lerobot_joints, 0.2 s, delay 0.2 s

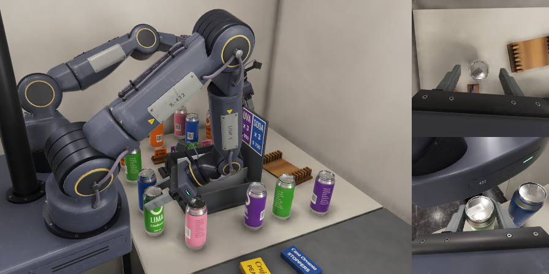R joints -2 50 -11 115 15 67 -162, 235 -121 933, -74 42 -53, 50 87 0, 52. L joints -4 71 8 33 -27 58 -4, 762 126 992, 36 -10 -93, -28 -96 0, 73. Torso joints 590. Base. Camera -62 -770 1467, 52 73 -45, 83 -56 4
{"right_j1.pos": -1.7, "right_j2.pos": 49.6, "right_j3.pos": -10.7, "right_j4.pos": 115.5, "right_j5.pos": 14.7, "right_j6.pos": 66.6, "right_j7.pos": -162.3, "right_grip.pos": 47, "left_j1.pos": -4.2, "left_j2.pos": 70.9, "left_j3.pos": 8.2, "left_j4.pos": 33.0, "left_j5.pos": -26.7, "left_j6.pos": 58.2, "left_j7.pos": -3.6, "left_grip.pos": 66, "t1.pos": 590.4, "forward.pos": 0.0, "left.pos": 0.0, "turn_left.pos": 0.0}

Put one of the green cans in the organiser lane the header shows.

{"right_j1.pos": -0.1, "right_j2.pos": 40.2, "right_j3.pos": -7.7, "right_j4.pos": 114.8, "right_j5.pos": 18.4, "right_j6.pos": 72.5, "right_j7.pos": -154.3, "right_grip.pos": 42, "left_j1.pos": -4.2, "left_j2.pos": 70.9, "left_j3.pos": 8.2, "left_j4.pos": 33.0, "left_j5.pos": -26.7, "left_j6.pos": 58.1, "left_j7.pos": -3.6, "left_grip.pos": 66, "t1.pos": 590.8, "forward.pos": 0.0, "left.pos": 0.0, "turn_left.pos": 0.0}
